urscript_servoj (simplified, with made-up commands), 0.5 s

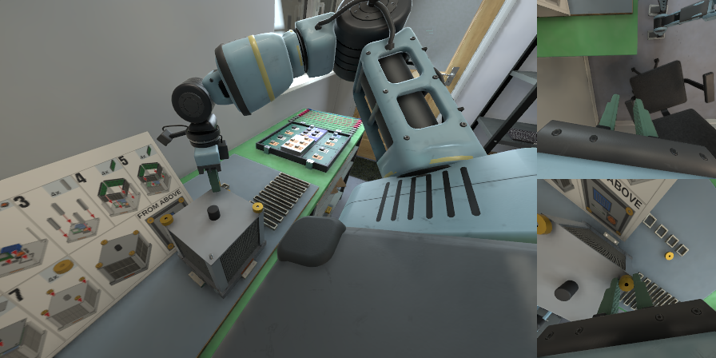R joints -10 138 37 105 122 -69 170, 500 -291 976, 0 0 -100, 77 -64 0, 23. L joints 151 79 -85 122 116 -116 126, 346 381 1083, 0 0 -100, -97 25 0, 26. Torso joints 364. Base. Head -55 38. Camera 178 -71 1278, 45 -65 -62, -82 -57 0
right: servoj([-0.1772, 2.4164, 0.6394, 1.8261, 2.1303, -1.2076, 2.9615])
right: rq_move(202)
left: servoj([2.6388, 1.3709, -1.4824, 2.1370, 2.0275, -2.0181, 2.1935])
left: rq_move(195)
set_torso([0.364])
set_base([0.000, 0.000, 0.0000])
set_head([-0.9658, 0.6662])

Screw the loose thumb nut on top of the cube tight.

right: rq_move(172)
